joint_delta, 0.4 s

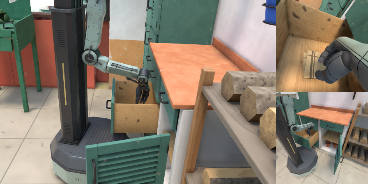R joints -3 -15 96 30 -81 -77, 305 112 520, -17 -11 -98, 19 97 -15, 28, tips 19 33 149, 27 79 150, 5 80 150, -16 80 145. Torso joints 542. Camera 491 -1438 1364, -11 89 -44, 99 15 6

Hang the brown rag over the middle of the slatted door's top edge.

R320518388497659504499t500501500i500500500m500500500r500500500
